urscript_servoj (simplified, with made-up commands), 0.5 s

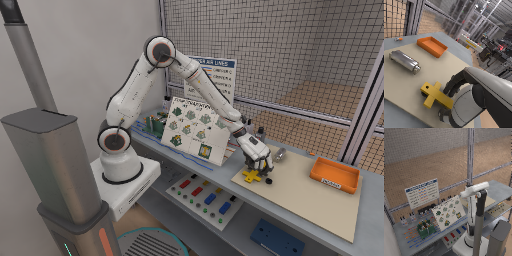R joints 47 28 112 -79 39 108, 396 -512 33, 6 -7 -100, -27 -96 5, 44, tips 21 34 176, 34 99 178, 9 100 178, -14 57 93, -30 56 85. Torso joints 571. Base. Camera -408 -561 640, 80 39 -45, 43 -90 -2
servoj([0.8220, 0.4855, 1.9615, -1.3827, 0.6739, 1.8887])
rq_move(173)
set_thumb([0.021, 0.034, 0.176])
set_index([0.034, 0.099, 0.178])
set_middle([0.009, 0.100, 0.178])
set_ring([-0.014, 0.057, 0.093])
set_little([-0.030, 0.056, 0.085])
set_torso([0.571])
set_base([0.000, 0.000, 0.0000])

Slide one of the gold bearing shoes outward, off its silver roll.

servoj([0.8161, 0.4088, 1.9763, -1.3057, 0.7009, 1.7768])
set_thumb([0.021, 0.033, 0.176])
set_ring([-0.014, 0.057, 0.094])
set_little([-0.030, 0.055, 0.085])
set_base([0.000, 0.000, 0.0003])
